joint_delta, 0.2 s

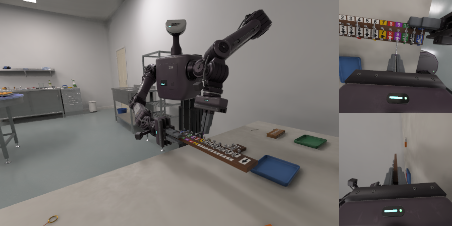R joints 43 -11 -71 60 -11 11 128, 467 382 84, 17 99 0, -5 1 -100, 12. L joints 13 128 -29 126 -44 17 -66, 377 434 104, 24 -3 -97, -15 -99 0, 2. Torso joints 680. Camera 849 722 295, -69 -69 -23, -70 71 -2

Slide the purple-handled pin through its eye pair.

R499500500499502503499488 L497498504498499500501502
